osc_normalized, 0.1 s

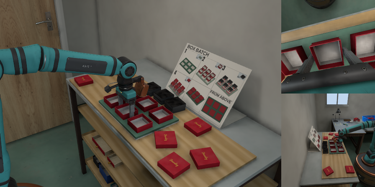R 660 126 48, 0 0 -100, -23 97 0, 90. Camera 348 -932 780, 30 81 -50, 94 -34 0

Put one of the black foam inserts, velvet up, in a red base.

[0.032, 0.011, 0.083, 0.000, 0.000, 0.000, -0.64]
